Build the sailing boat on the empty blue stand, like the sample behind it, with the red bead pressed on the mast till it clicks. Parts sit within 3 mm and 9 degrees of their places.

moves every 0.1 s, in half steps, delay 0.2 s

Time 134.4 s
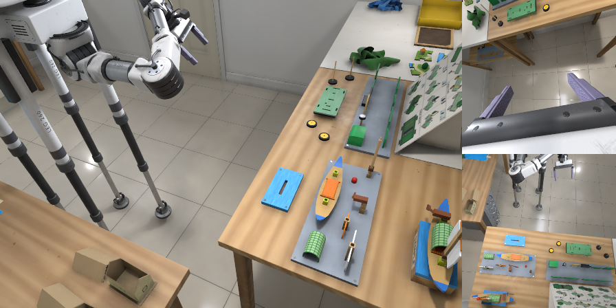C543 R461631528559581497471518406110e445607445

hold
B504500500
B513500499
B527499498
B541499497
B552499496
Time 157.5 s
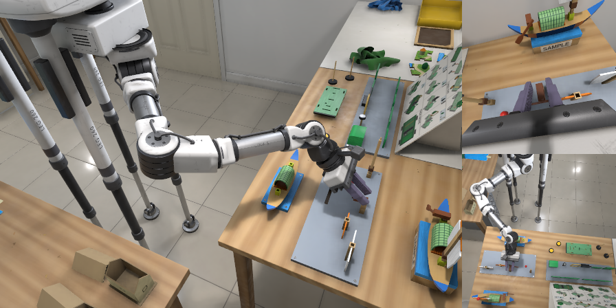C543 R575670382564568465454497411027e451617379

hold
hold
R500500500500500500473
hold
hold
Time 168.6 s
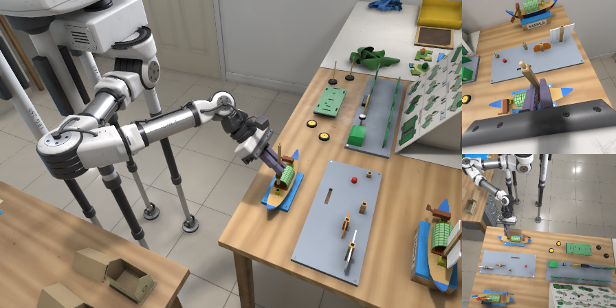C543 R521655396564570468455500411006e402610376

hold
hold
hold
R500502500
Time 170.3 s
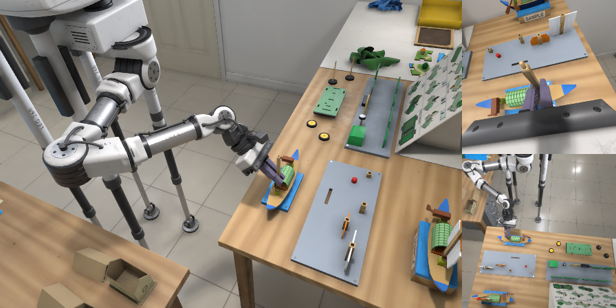C543 R521664396565569467454500411006e402616376

hold
R500502500501500502516
hold
hold
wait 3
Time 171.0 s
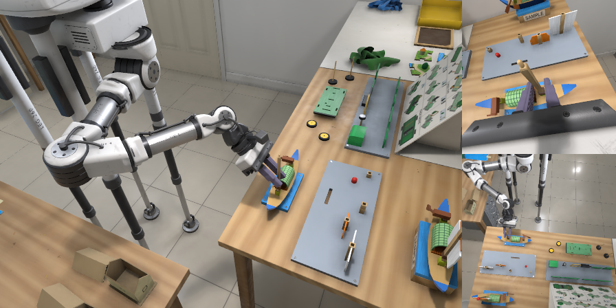C543 R521664396564569467454500411022e402616376

R500490500500500500540
R500470500500500500540
R505446494499500498540
R510424486499500498540
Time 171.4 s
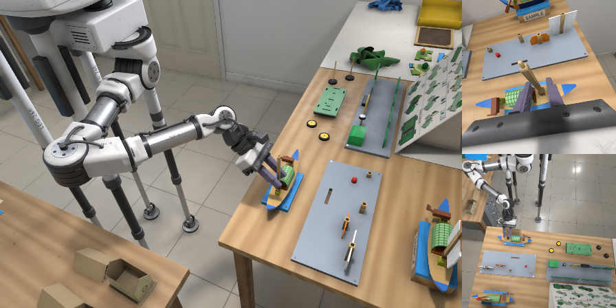C543 R521663396564570467454500411036e402616376

R524418469500500500540
R542428447
R557452428
R566474415
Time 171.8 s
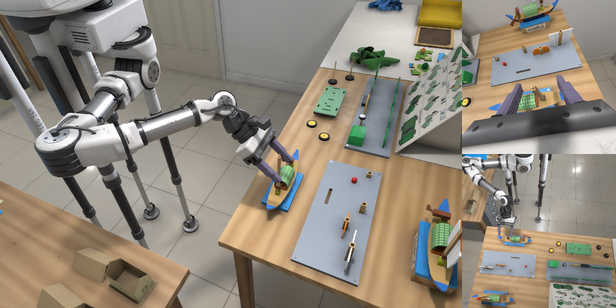C543 R524647392564569467454500411083e404604376

R568492410
R570506409
R568520410
R566530410
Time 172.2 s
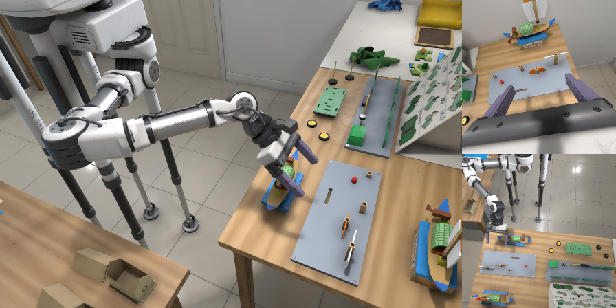C543 R536643376564570468455501411102e410602375

R564542415497500499500
R560558423
R549574435
R534584454
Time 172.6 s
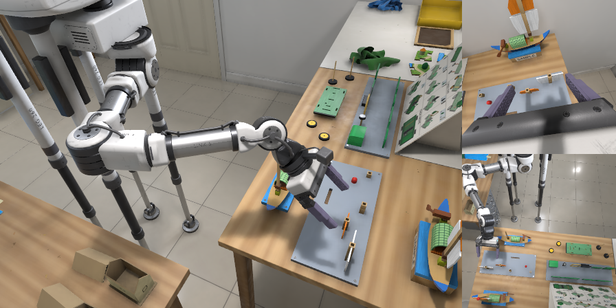C543 R550648358564569468455501411102e422606374

R519576473
R509556489
R501534497
hold
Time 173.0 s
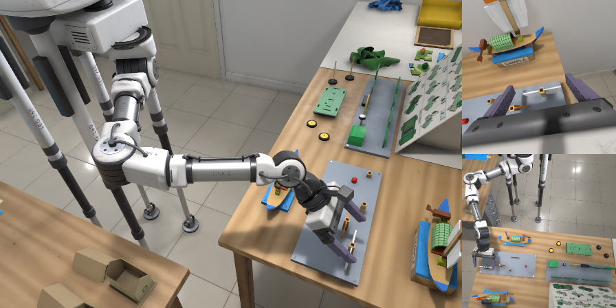C543 R557663348565569468455500411102e430616374

R500504500
hold
hold
R501508502
R501518502
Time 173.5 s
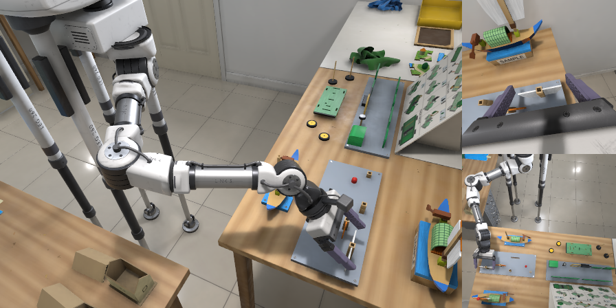C543 R558668347565569467455500411102e431618375

R501526502
R501530502501500502500
R501526502
R500520500
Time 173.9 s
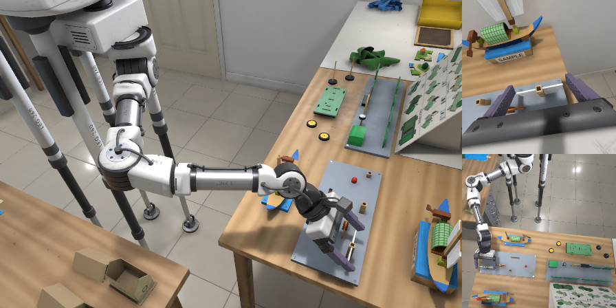C543 R558671347565569467455500411102e431621375

R500512500
hold
hold
R500498500500500500460
